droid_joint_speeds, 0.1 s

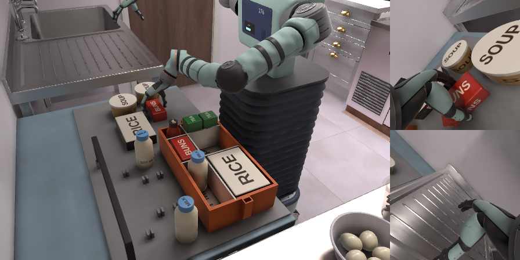R joints 87 112 -85 113 100 -54 47, 461 -460 249, 0 1 -100, 100 -9 0, 81, tips 13 -22 96, 18 101 97, 3 101 98. L joints 74 22 -78 92 61 -97 120, 500 -33 43, 0 0 -100, -100 0 0, 65, tips 13 0 105, 18 -78 105, 4 -78 105. Torso joints 250. Base. Camera 780 924 649, -34 -73 -59, -91 42 0

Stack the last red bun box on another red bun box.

[0.00, 0.00, 0.00, 0.00, 0.00, 0.00, 0.00, 0.00, 0.000, 0.000, 0.000, 0.000, 0.000, 0.000, 0.000, 0.000, 0.000, 0.00, 0.00, 0.00, 0.00, 0.00, 0.00, 0.00, 0.29, 0.002, -0.015, 0.001, 0.000, 0.020, 0.000, 0.000, 0.023, 0.000, 0.000, 0.000, 0.000, 0.00]
